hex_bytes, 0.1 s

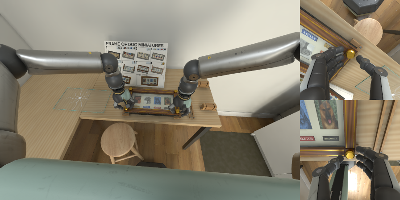R 167 587 332, 1 100 -1, 100 -1 1, 32, tips 0 -26 145, 23 23 147, 0 24 147, -23 24 147. L -150 585 370, 3 100 2, -89 4 -46, 31, tips 0 25 145, 23 -24 147, 0 -24 146, -23 -23 147. Base. Head 4 54. Camera 646, 0 82 58, 100 0 0

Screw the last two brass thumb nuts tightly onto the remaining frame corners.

7FE81780C80080D552BE780080080080080080080080080080080080080A8178067F17FD557BF4800800800800800800800800800800800800800800800800800
